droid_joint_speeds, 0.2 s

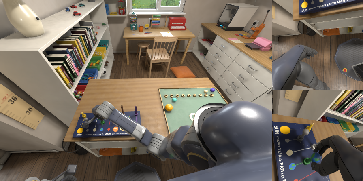R joints -21 21 -14 88 -4 -72 15, 492 37 104, 0 0 -100, 93 36 0, 24, tips 15 28 124, 24 68 126, 6 66 125, -9 40 58, -21 40 53. L joints 10 -25 0 140 0 -110 0, 187 214 136, -52 -9 -85, -84 -14 53, 96, tips 15 12 123, 21 -106 124, 4 -106 125, -13 -107 122, -28 -104 102. Torso joints 649. Base. Head -26 48. Camera 103 -34 729, 60 -30 -74, -45 -90 0

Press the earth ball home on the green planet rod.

[0.00, 0.00, 0.00, 0.01, 0.00, -0.01, 0.00, 0.71, -0.001, -0.031, 0.002, 0.004, 0.023, -0.001, -0.001, 0.020, -0.001, 0.000, 0.000, 0.000, 0.000, 0.000, 0.000, 0.00, 0.00, 0.00, 0.00, 0.00, 0.00, 0.00, 0.00, 0.000, 0.000, 0.000, 0.000, 0.000, 0.000, 0.000, 0.000, 0.000, 0.000, 0.000, 0.000, 0.000, 0.000, 0.000, 0.000, 0.000, 0.000, 0.00, 0.00, 0.00]
